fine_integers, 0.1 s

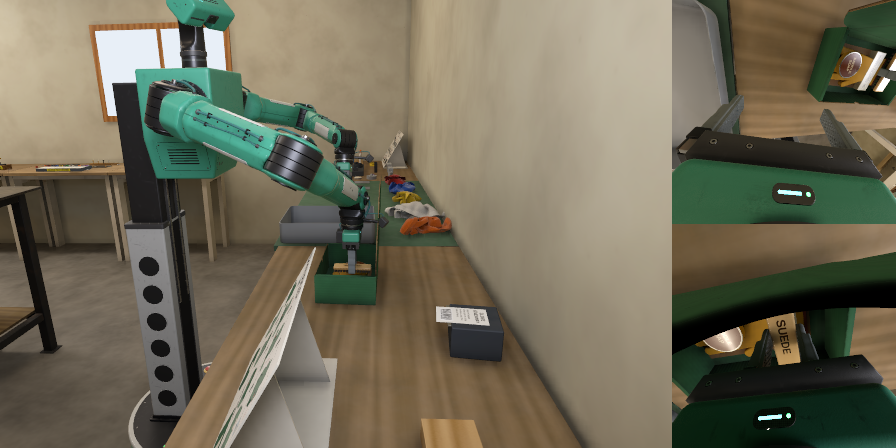R 515 -125 80, 0 0 -100, -5 -100 0, 33. L 476 217 211, -1 -25 -97, -5 -97 25, 110. Base. Camera 553 -1357 569, -7 96 -28, 100 6 -2
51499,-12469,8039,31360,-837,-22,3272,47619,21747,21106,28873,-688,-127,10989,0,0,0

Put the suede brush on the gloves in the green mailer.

51520,-12624,5058,31384,-805,32,25,47623,21702,21117,28875,-689,-126,10989,11,-4,-4
